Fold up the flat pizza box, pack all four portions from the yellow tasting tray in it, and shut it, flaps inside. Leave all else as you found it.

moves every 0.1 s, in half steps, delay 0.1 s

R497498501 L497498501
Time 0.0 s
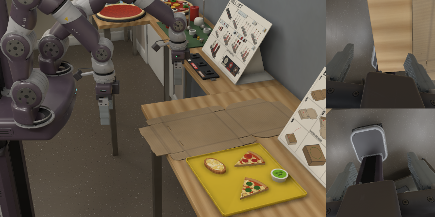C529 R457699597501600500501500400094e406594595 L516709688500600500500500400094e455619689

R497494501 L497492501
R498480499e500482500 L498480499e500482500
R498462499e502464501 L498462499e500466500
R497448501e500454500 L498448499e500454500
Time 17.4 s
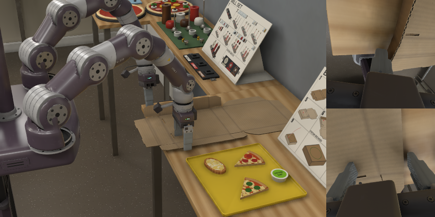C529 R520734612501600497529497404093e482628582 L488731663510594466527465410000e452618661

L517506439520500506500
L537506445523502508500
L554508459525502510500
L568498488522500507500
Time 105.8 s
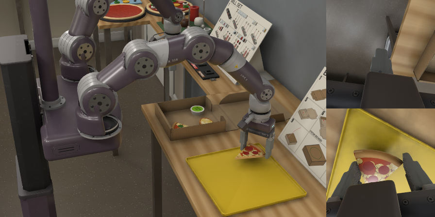C529 R579727584500600500584500445078e526626571 L512708708500600500530500404000e470603676

hold
hold
hold
R497498498
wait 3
R489480509
R478464521500502500500
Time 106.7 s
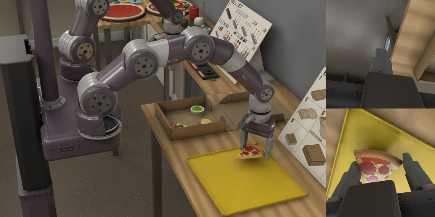C529 R579726585500600500584500445078e525625571 L512708707500600500530500404000e470603676

R460454545500508500500
R441456569499514502500
R426468588499522502500
R418484597500528500500
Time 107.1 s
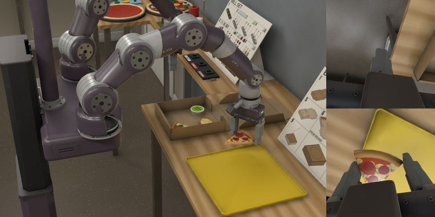C529 R570718596501600500580499439078e520618575 L512708707500600500530500404000e470603676

R415494602500530500500
R413496603502530501500
R413496603502530501500
R413496603502532501500
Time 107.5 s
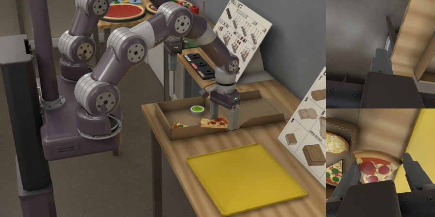C529 R550717620501600499563499422078e508613590 L512708708500600500530500404000e470603676

R413496603502532501500
R413498603502530501500
R413500603502530501500
R418502599502530501500
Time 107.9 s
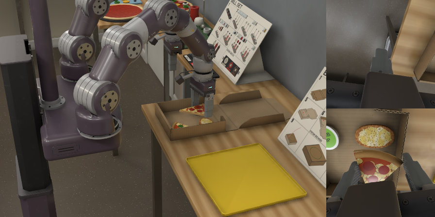C529 R535717639501600499546499411078e501613599 L512708708500600500530500404000e470603676

R428520584502526501500
R445542564502518501500
R469562535502510501500
R489568512
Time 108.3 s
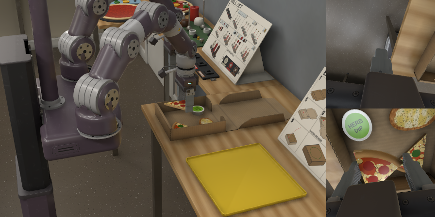C529 R522722655500600499531499405078e493619610 L512708708500600500530500404000e471603676

R498560499
R499544497503500499507
R498522496
R498506499
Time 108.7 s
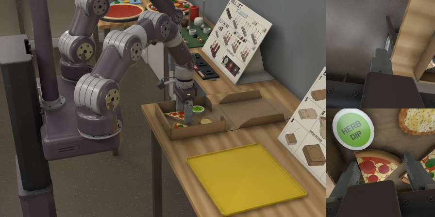C529 R521734655500600499530499405085e495627614 L512708708500600500530500404000e470603676

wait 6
R499498497
hold
hold
hold
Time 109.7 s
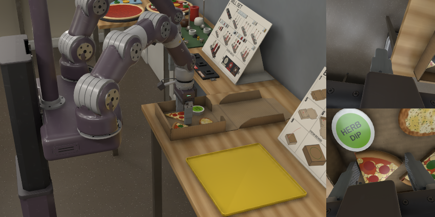C529 R522734656500600500530500405085e495628614 L512708708500600500530500404000e470603676

R498478496
R499454497
R502424497
R513410495 L500498493
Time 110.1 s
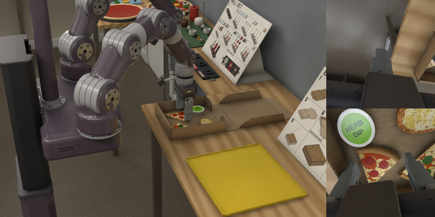C529 R522728655500600500530500405085e494625613 L512708708500600500530500404000e470603676

R551428486500500500500 L510500478499500494500
R591456477500500500489 L522504457495498487500
R617484470501500498500 L539510428490496479500
R622494469501500496488 L552514405488496475500
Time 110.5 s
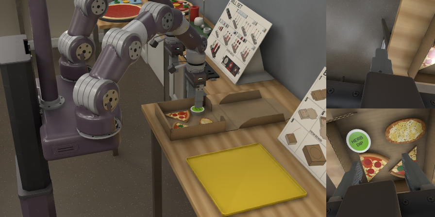C529 R535715653500600501531501405074e497619608 L515709702506600498530496405000e471603675

R623502467500500490500 L558516389487496469500
R622508469500500483488 L560516386485496466500
R624514470500498476500 L562516387485496466500
R626518471500498471489 L563518388485496466500
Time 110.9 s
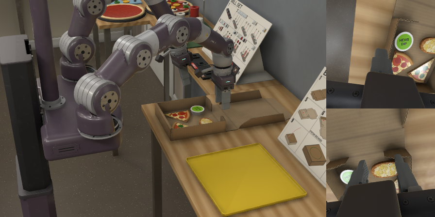C529 R560716647508600500531498405050e509628604 L528713680527596489531480407000e472603668

R619518474500498468500 L564524398489496471500
R606518475499500470487 L561530413491496474500
R583514481500500476500 L549528434495496479500
R554510488500500483500 L533518455497498486500
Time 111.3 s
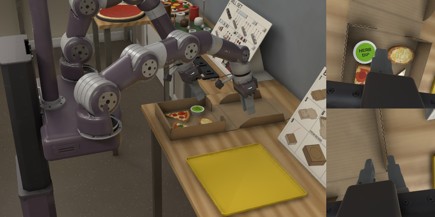C529 R584720641526597499530491405026e517640602 L541719660545588483529468410000e474611659

R528502495 L516508477498498492500
hold
hold
hold
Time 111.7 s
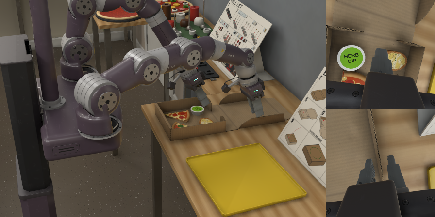C529 R589721641531595499530489405026e519645601 L544720656549585483528466410000e474616655

R497498498501500498500
hold
L499498497
hold
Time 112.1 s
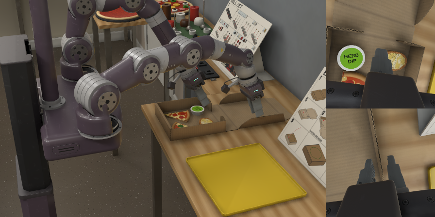C529 R589721641532595500530490405026e519644601 L544720656549585483528466410000e474616655

hold
L498498499
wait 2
R496516502500498500497 L503516495
R497534505 L510534492500502500500
R496542507500500500497 L514550490
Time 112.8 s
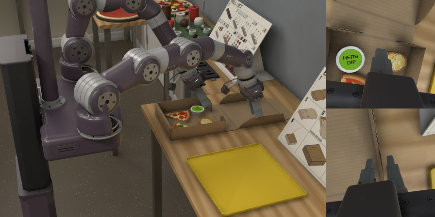C529 R589725641532595500531490405023e519648601 L545724655549585483528466410000e476619655

R497536508 L516556491
R495520504501500498497 L509548494
R496506499 L502532497
L498514499501500498500
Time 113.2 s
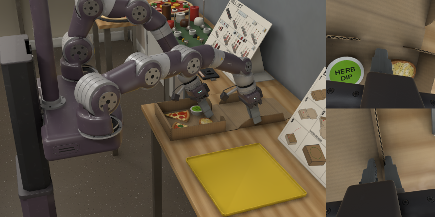C529 R589730643532595500530490405018e519652602 L548733654549585482527466410000e479627655

hold
hold
R501500498500500500497
hold
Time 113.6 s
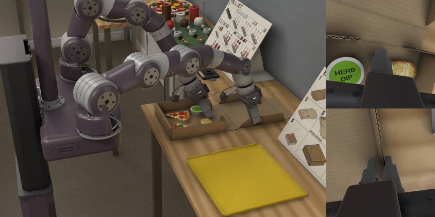C529 R589730642532595500530490405015e519652602 L548733654550585483527466410000e479628655

R498498499500500500497
hold
R500498500500500500497
hold
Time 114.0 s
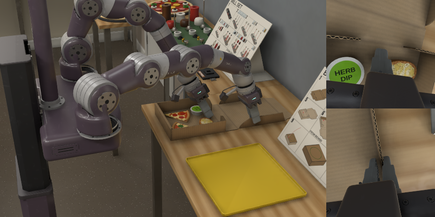C529 R589730642532595500530490405008e519652602 L548733654550585483527466410000e479628655

R500498500500500500497
hold
R499496497
R495484497499500497500
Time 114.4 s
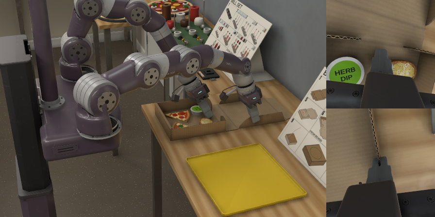C529 R588730643532595500530490405003e519652602 L548733654550585482527466410000e479628655

R487470494501502496500
R478452490503504492500
R466438486504506491500
R454434483504506491500
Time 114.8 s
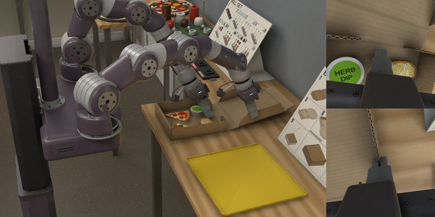C529 R585721641538592502527491404003e515637601 L548733654550585482527465410000e479628655

R446436480503506492500
R438446477503504492500
R432456476504504493500
R426466474504504493500
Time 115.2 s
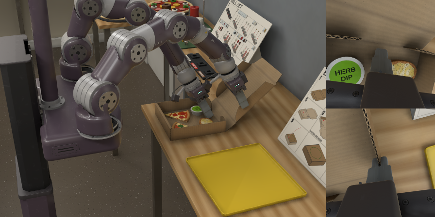C529 R575711638545589505523494403003e508622598 L548733654550585482527465410000e479628655

R423476472504504493500
R421490473506502494500e450454481
R424500473505502496500e456464483
R436508476504502498500
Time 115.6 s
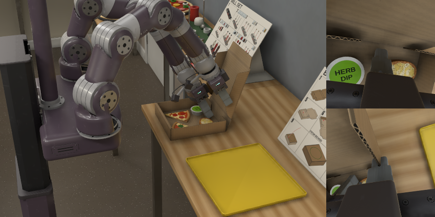C529 R559706633551586510522498402003e496610593 L548733654550585482527465410000e479628655

R452512482501502498500 L496508499
R473508487500502500500 L490494500
L482474502503500502500
R498504496 L471444504506500502500
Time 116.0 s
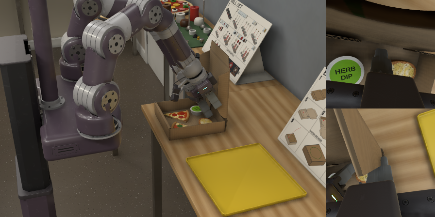C529 R551707631553584512521500402003e489607590 L547731655549585483527466410000e477626655

L458420505508500503500
L446410509511500505500
L443408512513500506500
L454404510512502508500
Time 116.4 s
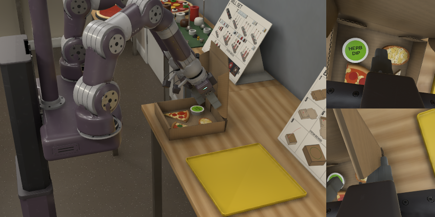C529 R551708631552584511521500402003e489607590 L538716656548587488528472408000e471613654

L468400508512502508500
L486398503510500507500
L498396499508500503500
L504396498505500503500
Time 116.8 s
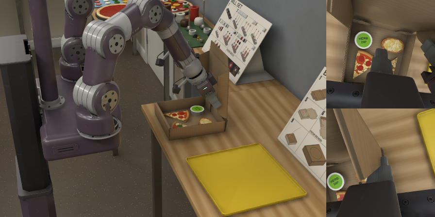C529 R551708631552585511521500402003e489607590 L533692658545589495528481406000e463588651

L504396501507500504500
L506392502509500504500
L512392501509500501500
L534400499510500500500
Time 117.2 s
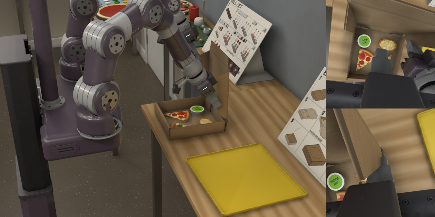C529 R551708631552584511521500402003e489607590 L534673658543590499528486405000e455582648

L560414497512498496500
L584436497513498495500
L596460497513500495500
L595502499511500498500
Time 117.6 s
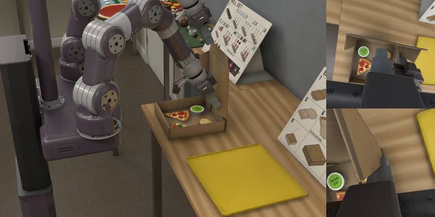C529 R551708631552585511521500402003e489607590 L547658658545589507529493405000e455581647

L586538498508500503500
L560570497503500509500
L529582496501500513500
L509572494498500513500
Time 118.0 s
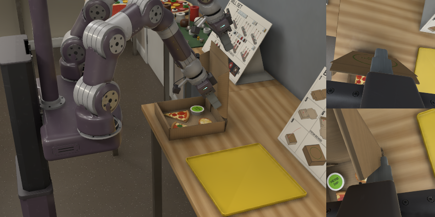C529 R551708631552585511521500402003e489607590 L563667658540591511529499404000e472590646

L501550496499500509500
L498526496499500504500
hold
L497500498
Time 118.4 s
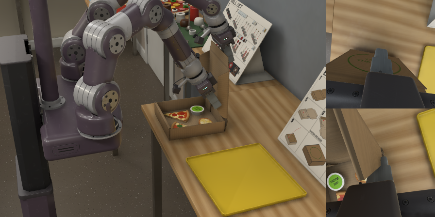C529 R551708631552584511521500402003e489607590 L564676657535593510529500404000e480596647

hold
hold
hold
R499502497499502502521
hold
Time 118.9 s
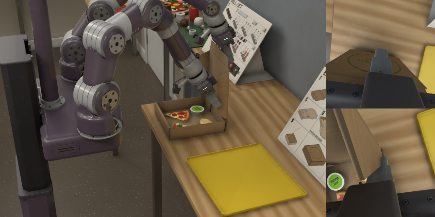C529 R551708631552585511521500402003e489607590 L563676657535593510529500404000e480596647

hold
hold
R489498498499500504500
R471498490496500517500
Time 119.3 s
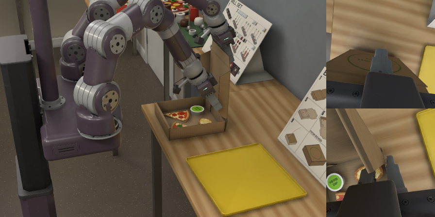C529 R551708630552585510520500402024e490607590 L564676657535593510529500404000e479596647

R449500482491490530496
R436502476488472540500
R433502474486454539495
R437502475488440535500
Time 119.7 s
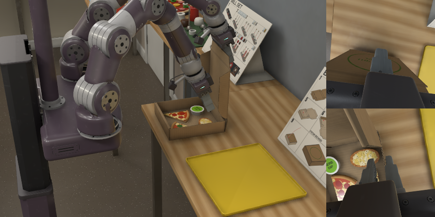C529 R542708627535593509529499404020e492601591 L563676657535593510529500404000e480596647

R444504476491432530495
R447504479495428528500
R449504480502428523500
R450506485510428517500
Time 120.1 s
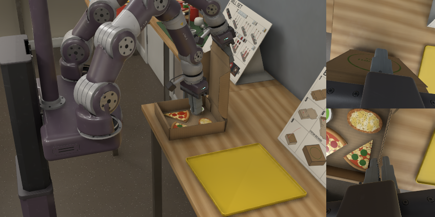C529 R531709623509599512568503427009e494597587 L563676657535593510529500404000e479596647

R451510491522430510500
R453510495532432507500
R455510499538436504497
R457510503545438501500
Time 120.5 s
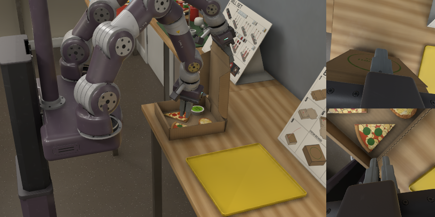C529 R521711620492597524594515470009e495597583 L563676657535593510529500404000e479596647

R458510505548440501495
R456510504548442501500
R462514503543448500500
R472524503538462501500
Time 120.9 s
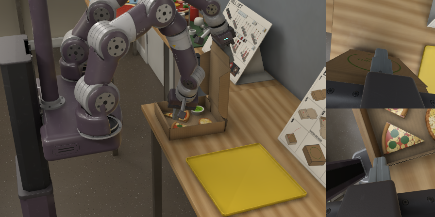C529 R512714621476585546597518518000e499603578 L563676657535593510529500404000e480596647

R481528504531476504500
R489528502522490503500
R494520501513498502500
hold
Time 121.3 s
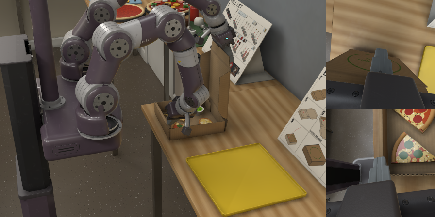C529 R508720622464573559591513540000e506615576 L564676657535593510529500404000e479596647

R497500501
R497500501
hold
hold
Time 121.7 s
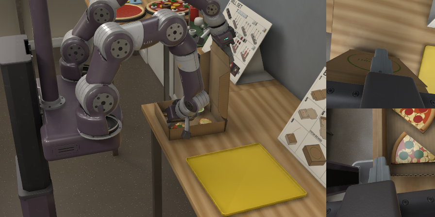C529 R508721622464572560591512540000e506615576 L563676657535593510529500404000e479596647

R497502501
R497506501
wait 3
L480504494498502506500
L460508488495502514500
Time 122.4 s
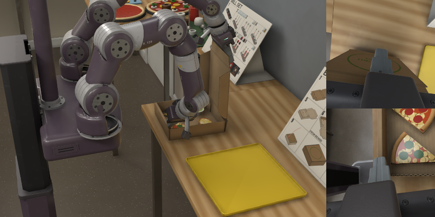C529 R508721622464571560591512540000e506615576 L563676657535593510529500404000e480596647

L437514482494502520500
L424518477495502525500
L416522475494500530500
L416524475496500531500
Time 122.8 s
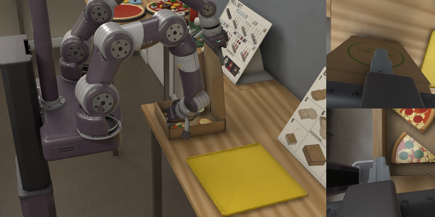C529 R508721622464571560591512540000e506615576 L550680653520598507528501404000e476593646

L416526477499500526500
L419528477501500520500
L421532478502500516500
L425538478502498511500
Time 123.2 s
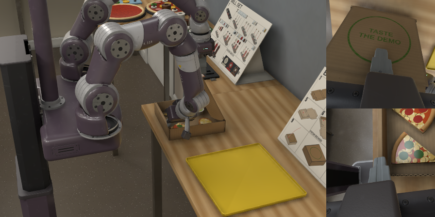C529 R508721622464571560591512540000e506615576 L535685648505600506527505404000e474591644

L431546480503498509500
R499502497498500499500 L436552481504500508500
R507482476492500497500 L444558484506500506500
R520458453485500494500 L451562486
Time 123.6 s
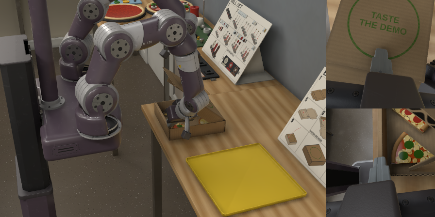C529 R508721622464572560591512540000e506615576 L521695644498600509528509404000e472590641

R550446451476502489500 L460568488503500502500
R577452468468504483500 L468568490
R599464492462506477500 L478558493
R610474516462506474500 L488542497
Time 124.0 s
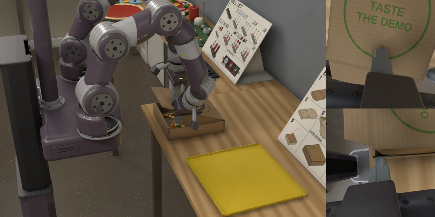C529 R520711613472584546593511536000e502603573 L513711642496599512528512405000e478596639

R601486544466506475500 L493522500
R588498567474506475500
R572506583480506477500
R557508584485504480500
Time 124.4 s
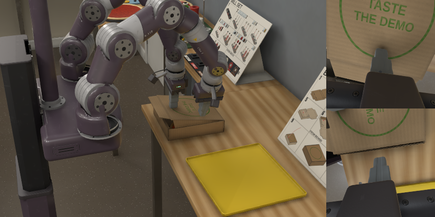C529 R540709623489596527595503530000e505606584 L512715642496599512528512405000e479598638

R540508570490504483500
R527506550495502487500
R514502526498502492500
hold
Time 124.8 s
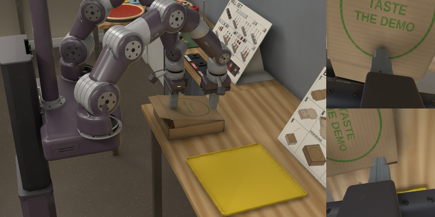C529 R548711636499598520596496529000e506611591 L512715642496599511528512405000e479598638

hold
hold
R499508516499500497500
R499518533498500496500
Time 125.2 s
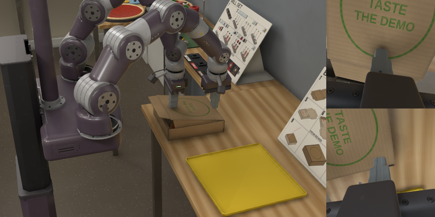C529 R548711636500598520596495528000e506612592 L512715642496599512528512405000e479598638

R498530549496502495500
R497538554496502492500 L496500499
R496540538 L477500494499500504500
R495536518 L456500490502500508500
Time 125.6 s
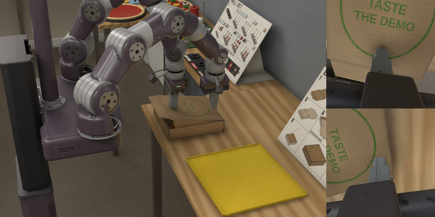C529 R548718646503598517596492528000e506620600 L511715642496599511528512405000e479597638

R491530503 L436500484501498513500
R492522497 L427500482500498514500
R492516497 L436500484499498512500
L450502488500498510500
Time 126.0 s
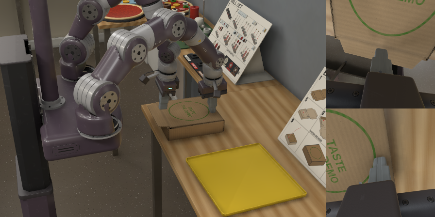C529 R548722648505598518596490527000e506622601 L499715638488599512527515405000e476596636

R493514496 L473500494
hold
L497498501499500502500
hold
